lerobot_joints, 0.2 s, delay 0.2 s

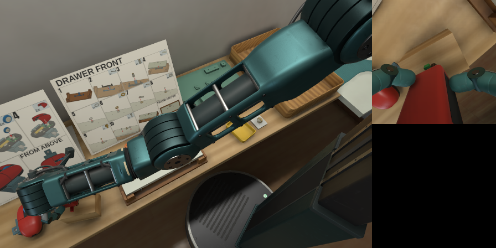R joints -54 46 39 -38 -71 -106, 463 411 135, 0 0 -100, -98 21 0, 44, tips 0 -33 144, 24 14 137, -26 15 138. Torso joints 760. Base. Camera 103 384 831, 28 -45 -85, -82 -57 3
{"j1.pos": -53.6, "j2.pos": 46.1, "j3.pos": 39.2, "j4.pos": -38.3, "j5.pos": -70.9, "j6.pos": -105.8, "grip.pos": 30, "thumb_x.pos": 0.0, "thumb_y.pos": -33.0, "thumb_z.pos": 143.9, "index_x.pos": 24.2, "index_y.pos": 14.0, "index_z.pos": 137.0, "middle_x.pos": -26.3, "middle_y.pos": 15.2, "middle_z.pos": 138.2, "t1.pos": 759.8, "forward.pos": 0.0, "left.pos": 0.0, "turn_left.pos": 0.0}

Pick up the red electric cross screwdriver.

{"j1.pos": -53.6, "j2.pos": 46.0, "j3.pos": 39.4, "j4.pos": -38.1, "j5.pos": -71.0, "j6.pos": -106.0, "grip.pos": 19, "thumb_x.pos": 0.0, "thumb_y.pos": -20.3, "thumb_z.pos": 131.2, "index_x.pos": 12.3, "index_y.pos": 7.3, "index_z.pos": 132.4, "middle_x.pos": -12.3, "middle_y.pos": 5.7, "middle_z.pos": 131.7, "t1.pos": 759.8, "forward.pos": 0.1, "left.pos": 0.0, "turn_left.pos": 0.0}
